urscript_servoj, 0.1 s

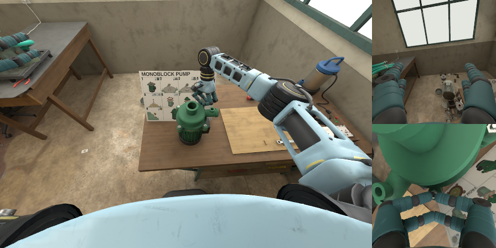R joints 75 17 -76 55 84 -103 -1, 531 -129 195, -30 1 -95, 75 62 -23, 3, tips 19 -10 110, 19 9 107, -19 5 106, -19 -4 107. L joints -7 47 47 137 -128 60 -83, 477 426 527, 100 4 -7, 3 -99 -14, 112, tips 19 66 131, 19 -66 131, -19 -66 131, -19 66 131. Torso joints 769. Base. Camera 122 -4 675, 53 -4 -84, -8 -100 0
servoj([1.3152, 0.2963, -1.3210, 0.9549, 1.4636, -1.8017, -0.0132]) # right
rq_move(249) # right
set_thumb([0.019, -0.010, 0.110]) # right
set_index([0.019, 0.009, 0.107]) # right
set_middle([-0.019, 0.005, 0.106]) # right
set_ring([-0.019, -0.004, 0.107]) # right
servoj([-0.1232, 0.8227, 0.8204, 2.3907, -2.2286, 1.0444, -1.4549]) # left
rq_move(0) # left
set_thumb([0.019, 0.066, 0.131]) # left
set_index([0.019, -0.066, 0.131]) # left
set_middle([-0.019, -0.066, 0.131]) # left
set_ring([-0.019, 0.066, 0.131]) # left
set_torso([0.769])
set_base([0.000, 0.000, 0.0000])

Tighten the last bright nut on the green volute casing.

servoj([1.3152, 0.3293, -1.3249, 1.0099, 1.4800, -1.8103, 0.4139]) # right
rq_move(255) # right
set_thumb([0.019, -0.005, 0.106]) # right
set_index([0.019, 0.003, 0.103]) # right
set_middle([-0.019, -0.001, 0.101]) # right
set_ring([-0.019, 0.002, 0.102]) # right
servoj([-0.1216, 0.8244, 0.8224, 2.3904, -2.2266, 1.0468, -1.4541]) # left
set_base([0.000, 0.000, -0.0003])
